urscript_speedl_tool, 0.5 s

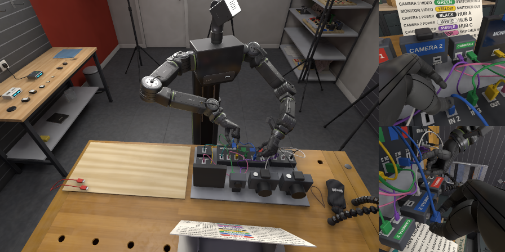R 183 725 660, 4 62 -78, 100 -5 1, 7, tips 13 25 105, 13 52 105, 6 37 53, -9 36 47, -18 35 42. L 317 817 674, -64 76 6, 9 0 100, 8, tips 12 -25 104, 13 -54 105, 6 -36 62, -8 -34 55, -18 -33 50. Base. Camera 925, -2 68 74, 100 4 0

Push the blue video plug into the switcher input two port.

speedl(in_tool([0.004, 0.064, 0.053, 0.08, 0.04, 0.02]), a=5) # right
rq_move(255) # right
set_thumb([0.000, 0.000, 0.000]) # right
set_index([0.000, 0.000, 0.000]) # right
set_middle([0.000, 0.000, 0.000]) # right
set_ring([0.000, 0.000, 0.000]) # right
set_little([0.000, 0.000, 0.000]) # right
speedl(in_tool([0.040, -0.095, -0.144, 0.05, 0.06, -0.31]), a=5) # left
rq_move(229) # left
set_thumb([0.000, 0.000, 0.000]) # left
set_index([0.000, 0.000, 0.000]) # left
set_middle([0.000, 0.000, 0.000]) # left
set_ring([0.000, 0.000, 0.000]) # left
set_little([0.000, 0.000, 0.000]) # left
set_base([0.000, 0.000, 0.000])
